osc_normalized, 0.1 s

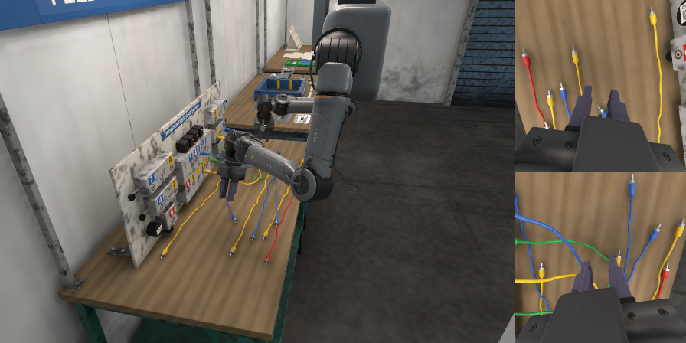R 363 -346 165, 9 -28 -96, -96 -30 0, 26. L 387 200 175, 14 34 -93, 93 -37 0, 26. Base. Camera 38 1191 871, 20 -85 -49, -98 -22 -2

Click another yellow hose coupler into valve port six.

[-0.053, 0.028, -0.038, -0.026, -0.007, -0.108, 0.45, -0.044, 0.092, -0.035, -0.003, 0.000, 0.104, 0.44, 0.000, 0.000, 0.000]
